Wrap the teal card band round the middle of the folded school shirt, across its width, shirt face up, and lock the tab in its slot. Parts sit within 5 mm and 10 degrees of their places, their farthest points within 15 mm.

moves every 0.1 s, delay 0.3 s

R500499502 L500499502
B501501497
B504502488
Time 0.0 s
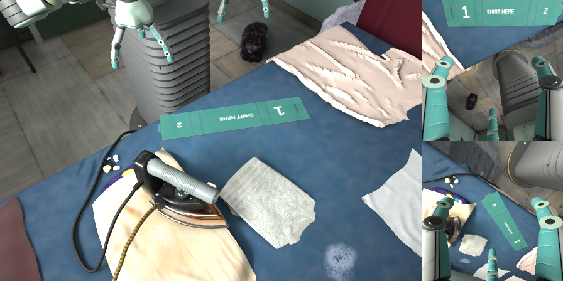C553 R451620423500600500577500564142t500418647i571541647m429541647e385586425 L520618473500600500423500437142t500582647i571459647m429459647e554569534

B508504476
B513506463
B517508452
B521509442
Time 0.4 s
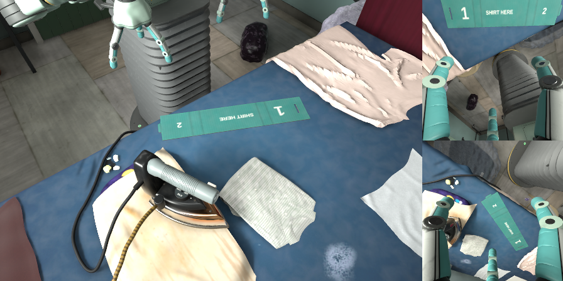C553 R449619422500600500578500562142t500418647i571541647m429541647e385586425 L519618472500600500421500438142t500582647i571459647m429459647e555569532

B524510434
B527511426
B529512421
B530512417
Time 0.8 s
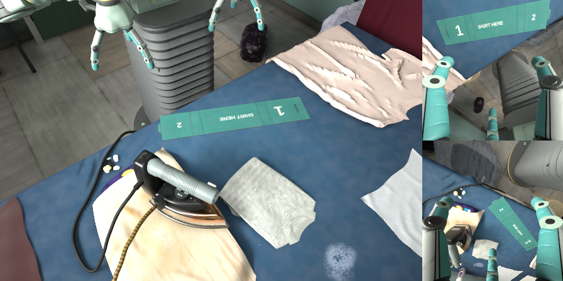C553 R438620418500600500586500550142t500418647i571541647m429541647e375586430 L514618457500600500414500450142t500582647i571459647m429459647e557569515

R500498501 B530512416
B530512417
B529512420
B527511424
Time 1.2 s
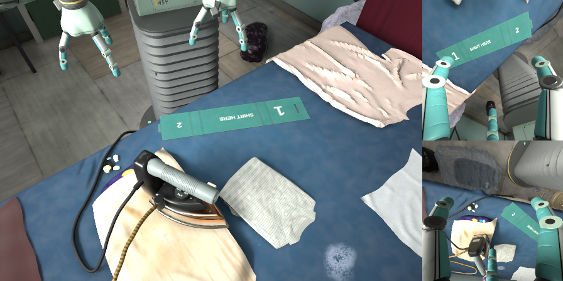C553 R419620416500600500595500530142t500418647i571541647m429541647e361586440 L502618436500600500405500470142t500582647i571459647m429459647e557569484

B525510430
B522509438
B518508448
B514507459
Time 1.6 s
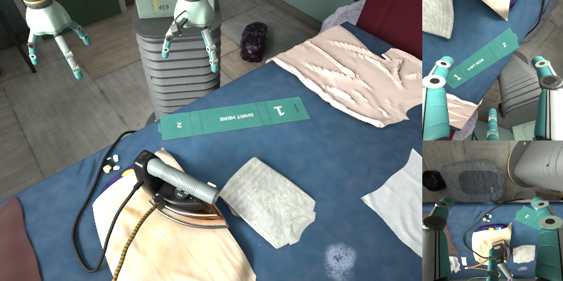C553 R399620417500600500600500508142t500418647i571541647m429541647e348586454 L485618419500600500400500492142t500582647i571459647m429459647e549569453

B510505471
B506503483
hold
hold
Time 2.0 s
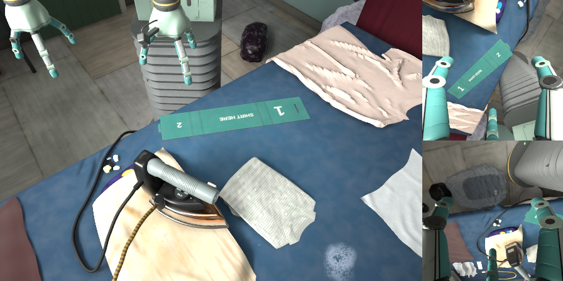C553 R388620420500600500600500495142t500418647i571541647m429541647e341586466 L473618411500600500400500505142t500582647i571459647m429459647e540568433

hold
B500500500
hold
hold
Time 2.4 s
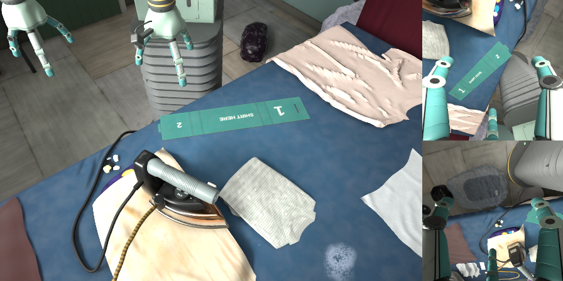C553 R386619421500600500600500492142t500418647i571541647m429541647e340586468 L471618410500600500400500508142t500582647i571459647m429459647e538568429

hold
hold
hold
hold
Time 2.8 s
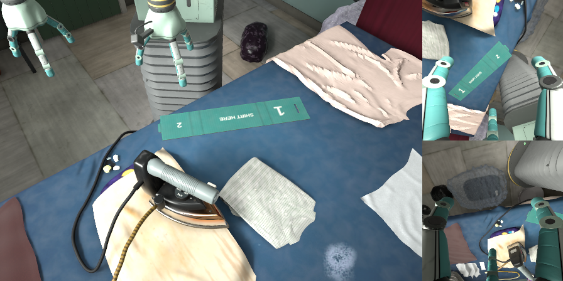C553 R386620421500600500600500492142t500418647i571541647m429541647e341586468 L471618409500600500400500508142t500582647i571459647m429459647e538569429

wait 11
R512502497499500499500t500502501i497498501m503498501 L508502494498501501500t500498501i497502501m503502501
R523505493498501497500t500507502i491495503m509495503 L516505485496501502500t500493503i491505504m509505504
R538510487497501495500t500504501i496497502m504497502 L526509475493502504500t500496501i495503502m505503502
R549513483496502494500t500511503i486492504m514492504 L533512467491502505500t500489503i486508504m514508504
R557515480496502493500t500500499i503502499m497502499 L538513462489503506500t500500498i501499498m499499498
R561517479495502492500t500505501i493496501m507496501 L541515459488503506500t500500499i500500499m500500499
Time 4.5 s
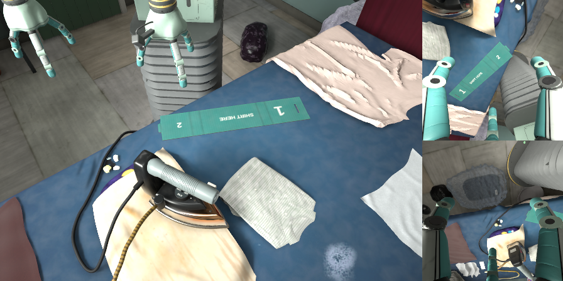C553 R387620421501600500600499492142t500419647i569540647m431540647e341586466 L471619409500600500400500508142t500581647i570460647m430460647e539569429

R563518479495502491500t500496497i506504496m494504496 L542516458488503506500t500492501i490506501m510506501
R563519479495503491500t500501498i503502497m497502497 L543517458488503506500t500497499i501499498m499499498
R563519479495503491500t500501498i503502497m497502497 L543517458487503505500i502499497m498499497
R563519478495503491500t500504500i499499499m501499499 L544517458487503505500t500499499i501499499m499499499
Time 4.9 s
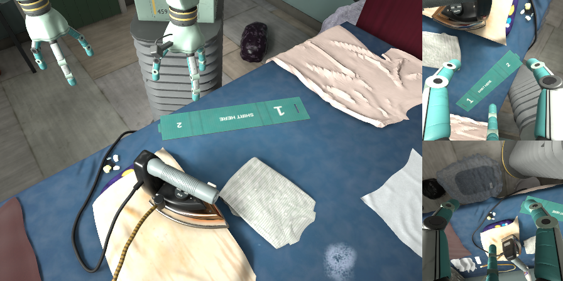C553 R403625414507600496599493490129t500426649i562536650m438536650e347592456 L482623397494599489401495511130t500575648i563464649m437464649e550574430

R563519478495502491500t500503500i497498500m503498500 L544518458487503505500t500487501i485509502m515509502
R562519478495502491500t500505500i495497501m505497501 L544518458487503505500t500498499i500500499m500500499
R562519479495502491500t500513502i484491503m516491503 L543519458487503505500t500495500i494504500m506504500
R562519479494502491500t500502499i497498499m503498499 L543519458487503505500t500503498i505497497m495497497
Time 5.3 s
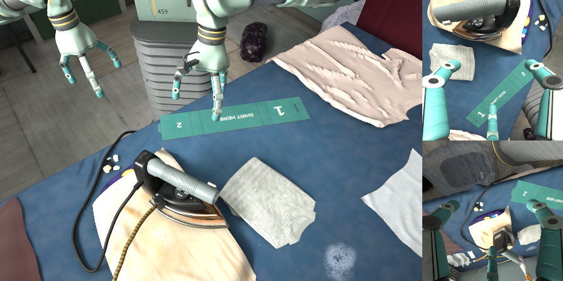C553 R420630408515599491598484488130t500428647i564537647m436537647e357599446 L493628385488597479401491515125t500571647i561465648m439465648e562581432

R562520479495502491500t500499499i500500498m500500498 L543520458487503505500t500498500i498501500m502501500
R561521479495503491500t500497499i502501498m498501498 L543520458487503505500t500489500i486508500m514508500
R561521479495503491500t500501500 L543521459487502505500t500497500i498501500m502501500
R561521480495503491500t500505501i493496501m507496501 L543521459487502505500t500491500i492505500m508505500
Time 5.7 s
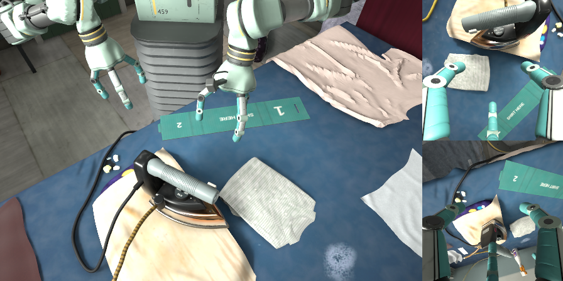C553 R441637400524596485596474487107t500438648i553530649m447530649e369607437 L507634370482592466403488520109t500564647i554469648m446469648e572589435

R561521480495502491500t500515500i481489500m519489500 L543521459486502505500t500504499i506497498m494497498
R560521480495502490500t500505500i497498500m503498500 L544521459486502505500t500501500i503498499m497498499
R560521479495502490500 L544522458486503505500t500503499
R560521479495502490500t500499499i505503499m495503499 L544522458486502504500t500498500i500500499m500500499
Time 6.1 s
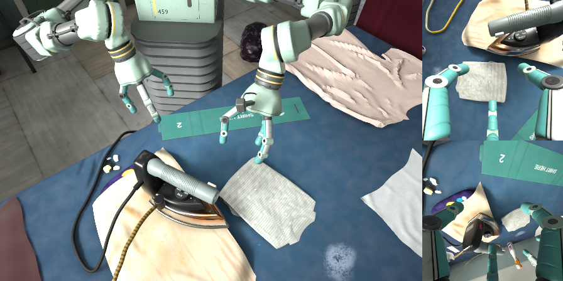C553 R460643393532593480593465486110t500436647i554531647m446531647e382615431 L520641357476586455404486524097t500558647i548472648m452472648e579598438

R560522479495502491500 L543523458486502504500t500494500i493504500m507504500
R560522480495502491500t500500499i498499500m502499500 L543523459486502504500t500496500i498501500m502501500
R560522480495502491500t500502500i496498500m504498500 L543524459486502504500t500495500i494503500m506503500
R560522480495502491500t500509500i488493499m512493499 L543524459486502504500t500488499i486508499m514508499
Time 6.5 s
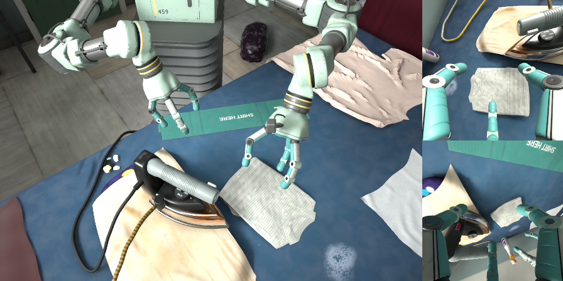C553 R479650386540588475589456486098t500442647i549528647m451528647e395623428 L533647344470577444406484529101t500559647i551471647m449471647e582607440

R558524481495502491500t500503501i497498500m503498500 L541526459487502504500t500499500i498501500m502501500
R554526482495502491500t500511500i488493499m512493499 L539528462488501503500t500498500i495503500m504503500
R545530485495502493500t500501500i502501500m498501500 L532532469489501503500t500503500i504498500m496498500
R536533488496502494500t500501500i502501500m499501500 L525535478491500502500t500499500i501499500m499499500
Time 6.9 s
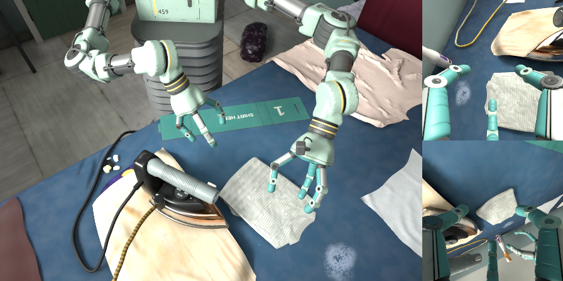C553 R497657380547583471584447486088t500446646i544526646m456526646e410631427 L546654331465568435407484534083t500550647i543475647m457475647e581616439

R524534492496502496500t500498500 L516537488i502499500
R515534496496502497500 L509536495496500500500
R507526498 L503527501
hold
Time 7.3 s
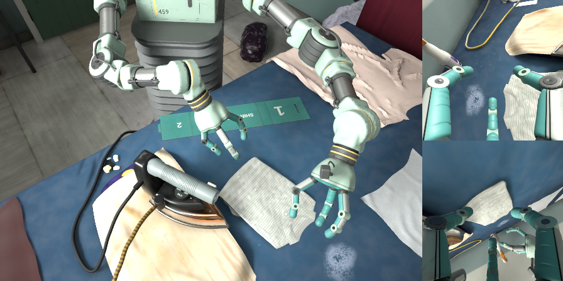C553 R513665374553578466579440487079t500452647i541523646m460523646e423638430 L557663319461558429408484537081t500550647i541476647m458476647e570625432

R500506501 L498506505
hold
hold
hold
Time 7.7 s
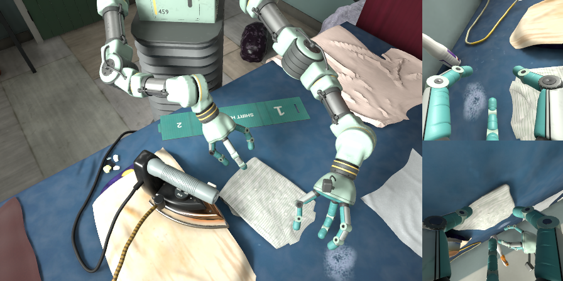C553 R516674372554575463578438488081t500451647i542524646m459524646e427645433 L559673317461556427409485538081t500549647i542476647m458475647e559628426

hold
hold
hold
R498498501
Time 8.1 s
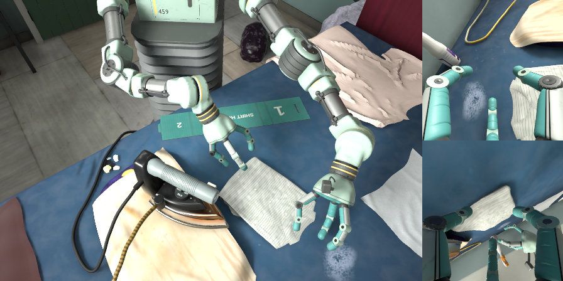C553 R517675373554575463577438488081t500451647i542524646m459524646e427645433 L560674317461556427409486538081t500549647i542476647m458475647e558628426

R497497502
hold
hold
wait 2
R500503499499502499500 L495502507e510508506
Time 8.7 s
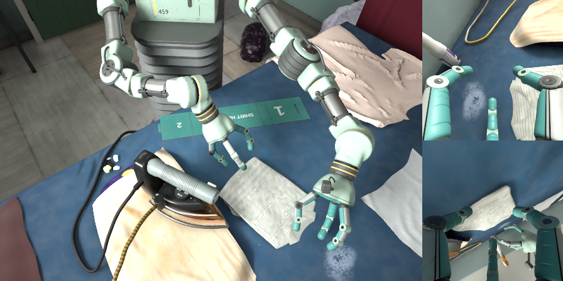C553 R516675373554575463577438488081t500451647i542524646m459524646e426645433 L559674317461556427409486538081t500549647i542476647m458475647e557628426

R502509496497504497500 L493508509
R504514493496506496500 L490513511
R506516492496507495500 L489514513
R506512492496507495500 L488511513
R507508492496506495500 L488507513
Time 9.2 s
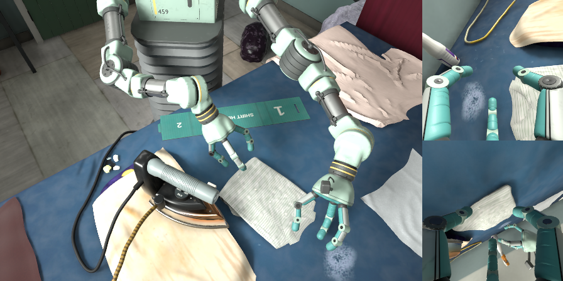C553 R516675372554574461577437487081t500451647i542524646m459524646e427646433 L559675317461556427409486538081t500549647i542476647m458475647e560630427

R506503493496505495500 L488502512500500500500
R506500494497504496500 L489500512
R505496495 L490496510m499501500
R505493496498501498500 L491494508
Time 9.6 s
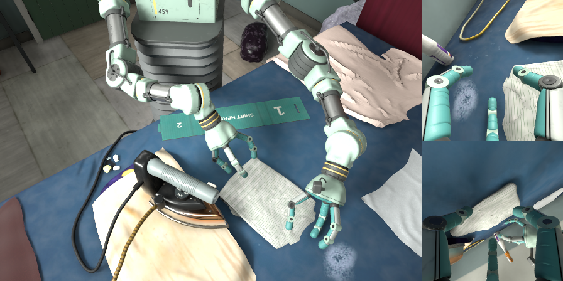C553 R518680369555571455573434485081t500451647i542524646m459524646e429651436 L557679319461556427408486538081t500549647i542476647m458475647e567634432

R504489497t500502500 L491489506m498504500
R503485498499499499500t500505500 L493486504m498506500
R502483500499498499500 L494484503m498508500
R502483501t500509500 L495484503501499501500m498509500
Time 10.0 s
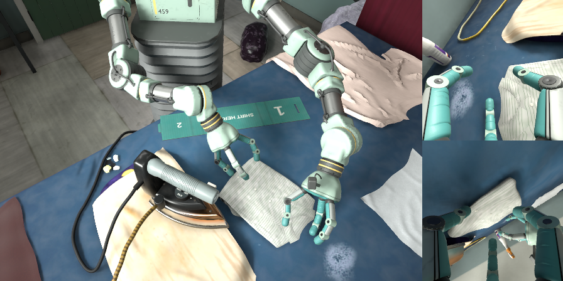C553 R520680367555568451570431483083t500448646i542524646m459524646e431652437 L555679322461556427408487538083t500549647i542476647m460469646e572635435

R502487502t500510500 L495487503m498510500
R502491501t500511500 Lm498510500
Rt500512500 Lm497511500
Lm497512500
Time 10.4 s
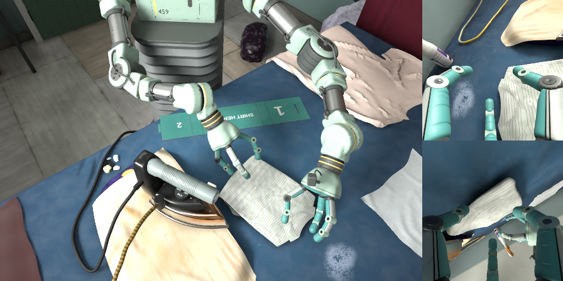C553 R520676367555568452570431484085t500446646i542524646m459524646e431650436 L554676322461556427409487538083t500549647i542476647m460469646e574633436

Rt500511500 Lm497512500
Rt500511500 Lm497513500
R502496502499498499500
R501496506499495500500 L493498506501500502500m498511500
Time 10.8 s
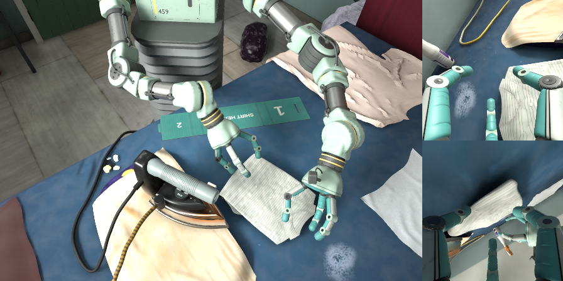C553 R520675367555568452570431484082t500449647i542524646m459524646e431649435 L554674323461556427409487538082t500549647i542476647m458472646e574632436

R500496512499491500500 L491498510501501502500
R499496520500486500500 L489498515501502501500m499509500
R499496526499481499500 L487498518501503501500
R497497532499478499500 L485498522501505501500m500507500
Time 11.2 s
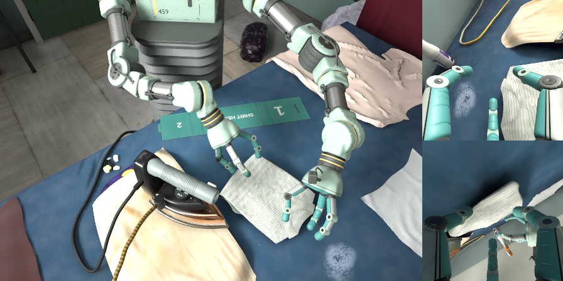C553 R520675367556568452571431484080t500452647i542524646m459524646e431649435 L554674323461556427409487539082t500549647i542476647m457477647e575632437

R496497535499476499500t500506499 L483499525501507501500m500506500
R495497539499475499500t500505499 L482498528501509501500m500505500
R495497542500475499500t500504499 L481498531501511501500m500504499
R494497546500475499500t500502499 L480498534501514501500m500503499
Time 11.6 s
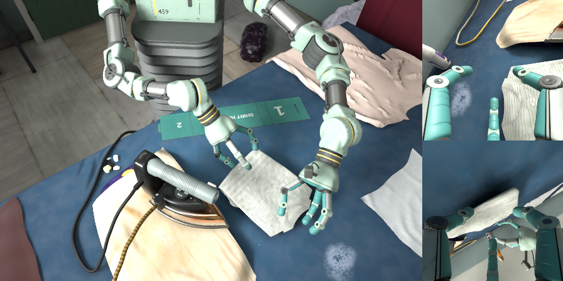C553 R520675373562568462573432495079t500454647i542524646m459524646e426650435 L551674327459556429410487542081t500549647i542476647m457479647e579632440

R493497549500476499500t500501500e478503500 L479498537501517501500
R492498552499477499500t500500501 L478498539501519501500m500502500
R492498554499479499500t500499500 L477497541501521500500m500501500
R492498556500482499500t500498500 L477498543500522500500
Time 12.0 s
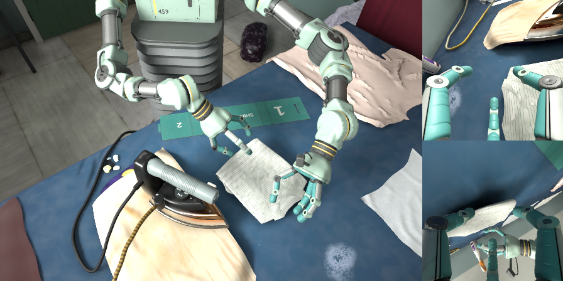C553 R519675385569568478572431513078t500456646i542524646m459524646e419652435 L546674335451557434415487551081t500549647i542476647m457479646e584633444

R493498556500485499500t500498500 L476497544500524500500m501500500
R493499557500489499500t500498500 L477498546500524500500m501499500
R494499557500492499500 L476498546500524500500
R494499558t500499500 L476498547500524500500m501499500
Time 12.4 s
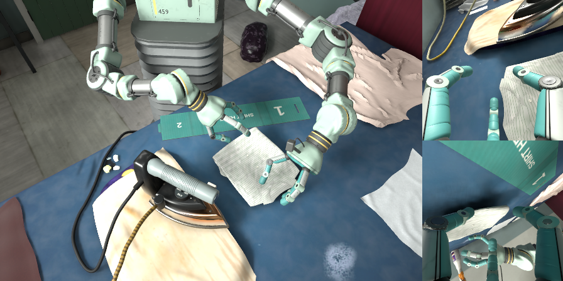C553 R517674401573568492567431528079t500454646i542524646m459524646e412654435 L540674347439557446427486567081t500549647i542476647m457479646e588633449

R494499558500497500500t500499500 L475499549501524501500
R495500560 L474500552501524501500m500499500
R495500562 L473500554501523501500m500499500
R496501565500500500500 L472501556500522500500
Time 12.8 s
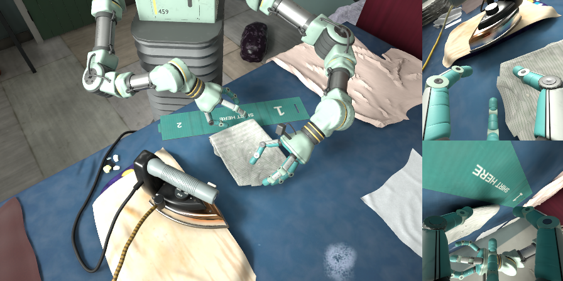C553 R515674415574567499563430534080t500452646i542524646m459524646e408658438 L533674359429557460443486581081t500549647i542476647m458477647e590633452

R496502566500501500500 L471501558500520500500
R496503566500503500500 L471504558500518500500
R497505562501503500500e507516511 L472505557500516500500
R497506554501503500500e508514510 L475507549500513500500m498500500
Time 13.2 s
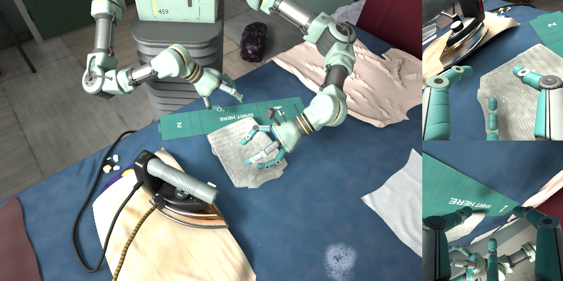C553 R514675435574567500563431535081t500452646i542524646m459524646e406662441 L525674376420557481467485593081t500549647i542476647m458476647e593634455

R498507543501503500500e507512509 L479508540501510500500m496500500
R498507529 L485509527m494500501
R498507518 L490509517501504501500m493500501
L494508509m491501501
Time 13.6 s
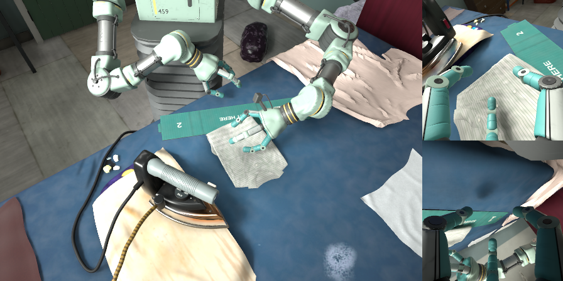C553 R513676454574567498564431533081t500452646i542524646m459524646e407667444 L516675393418557494484486598079t500549647i542476647m462476646e596634460

Lm489500501
L497505503m487500501
Lm486500501
Lm485500501
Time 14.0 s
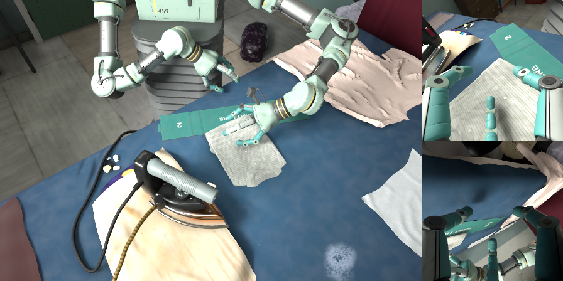C553 R512679461574567497565430531081t500452646i542524646m459524646e408670447 L513677400418557498489487599078t500549647i542476647m465475646e596634461

Lm483500500
Lm482500500
Lm481500500
R500499500 Lm480500500
Lm479500500
R501499500 Lm478501500
L499505502m477500499
R500499501 Lm476500499
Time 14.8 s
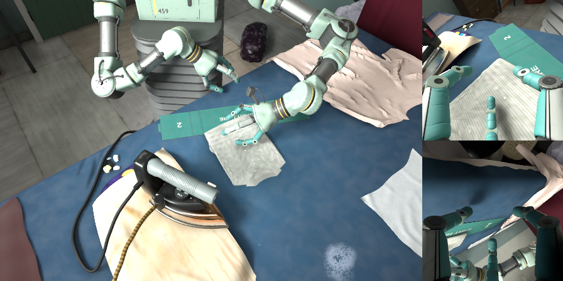C553 R512679461574567497565430531081t500452646i542524646m459524646e408670447 L513677400418557499490488599078t500549647i542476647m464475646e596634461

Lm475500499
Lm474500499
Lm474500499
R499497498 L499503502503498500500m473500498
R499493492500501501500 L498499501504497498500m472499498
R498487484501503501500 L498494501505495497500m472499498
R498482477501504502500 L497489500506493495500m472499498
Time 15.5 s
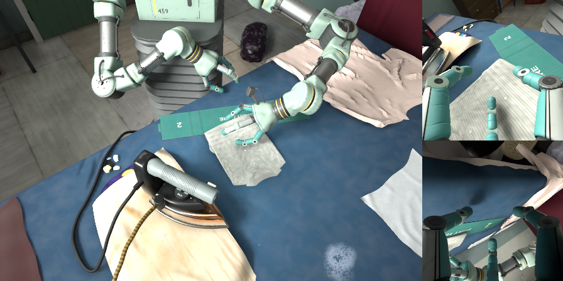C553 R513679461574567497565430531081t500452646i542524646m459524646e409670447 L513677400418557499490488599079t500549647i542476647m462476646e596635461

R497479471502505502500 L498485499506491494500
R497479467502505503500 L499483499506490493500
R496481460503507503500e497477484 L503484499506488492500m486497498
R495486453503508504500 L508487500506486491500m494498499
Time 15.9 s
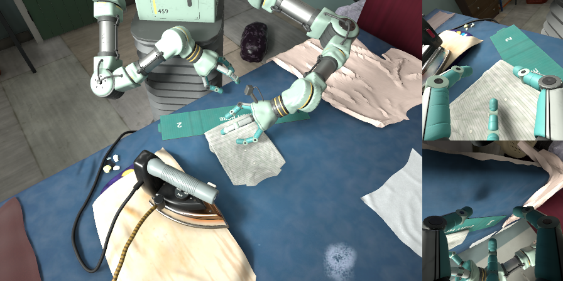C553 R512677457573568496566431529081t500452646i542524646m459524646e409668445 L512675400419559498487486598083t500549647i542476647m454477646e597633461

R494490445504510504500 L513491501506483490500m504499501
R493494438504511504500 L518494502506481489500m517501502
R492496435504511505500 L521497503505480488500m519501502
R492498432504512505500 L523498503505479489500m515500501
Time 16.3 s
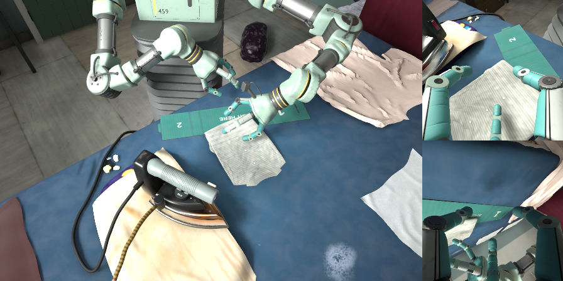C553 R512672446570571494570432523081t500452646i542524646m459524646e409662440 L513671400425565493475481595095t500549647i542476647m436476645e598629461

R492498432503512505500 L524499503504478489500m508500500
R492498431503512504500m498501500 L524499504504478490500
R493498430503512504500m493503501 L523500505503478490500t500504500
R492499430503512504500m491504501 L524500505502477491500t500506500
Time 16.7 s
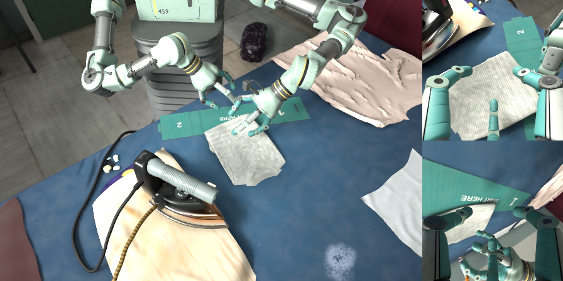C553 R510671429567574490575435514081t500452646i542524646m459524646e407656437 L518671400434573485457479588085t500549647i542476647m452476647e601625465

R491499431503513504500m497501500 L527500504502477492500t500501500
R491499432502513504500m500501500 L528500504501476492500
R491500434502513504500m501500500 L527500504500477493500
R491502439502512503500 L526503504499479494500
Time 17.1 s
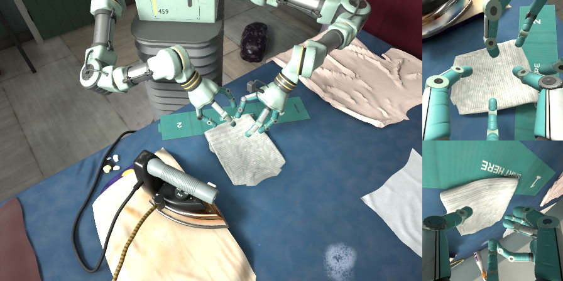C553 R508671408561577485578438502081t500452646i542524646m459524646e409651434 L526671400446580474437482575081t500548647i542476647m457476647e604622469

R492507449501510503500 L522507504499482495500
R494512463500508502500 L516512503499487497500
R496512478 L509512503499492498500
R497509489 L504509502
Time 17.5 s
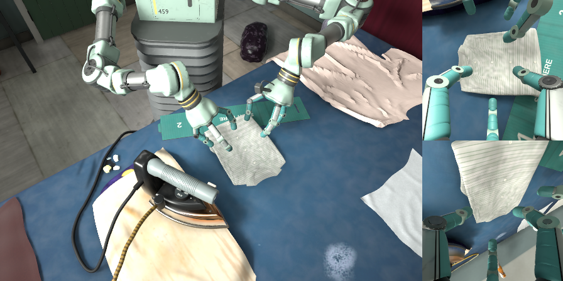C553 R505671385555581479581442489082t500452646i542524646m457525646e414644431 L536672401462585463418488555082t500549647i542476647m457476647e606620474

L501504502500498499500
hold
hold
hold
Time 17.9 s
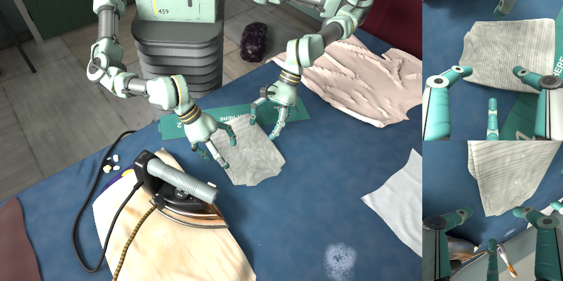C553 R504674376552582476581444483082t500452646i542524646m457525646e418643431 L540675401469585458412490546082t500549647i542476647m457476647e607620477

hold
hold
R499498502
R499498503 L498497502
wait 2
L499498501
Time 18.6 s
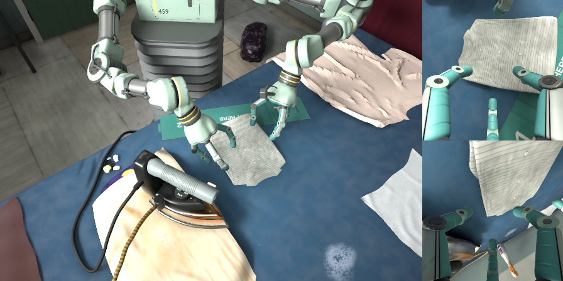C553 R504675375552582475581444483082t500452646i542524646m457525646e418643431 L540676401470585458411491545082t500549647i542476647m457476647e607620477

hold
R499498501
hold
R500502502 L498502500
R503508504 L496509499500501500500e497501493
R506514506 L493515497500502500500
R510517507500500499500 L490518495500503500500
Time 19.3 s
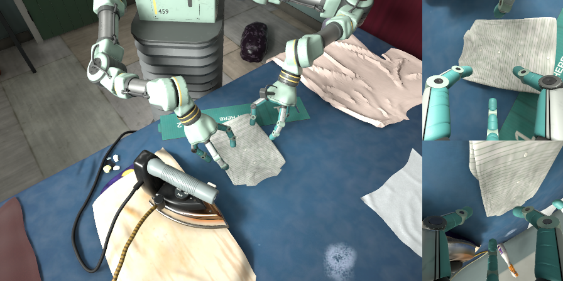C553 R504675375552582475581444483082t500452646i542524646m457525646e418643431 L540676401470585458411491545082t500549647i542476647m457476647e607620477

R512515508 L488515494499503500500
R512510508 L487510494499503500500
R511504508 L487504495499503500500
R509500507 L488500497500503500500
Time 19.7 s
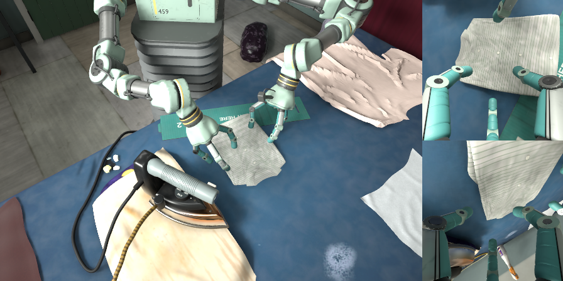C553 R505679376552582476581443483082t500452646i542524646m457525647e419645432 L539679400469585458412490546082t500549647i542476647m457476647e606621475

R508495506 L490495498500503500500
R507490506 L492490498m503502500
R506487505 L494487499
R504484504501500499500t500504500 L496484499m507505500
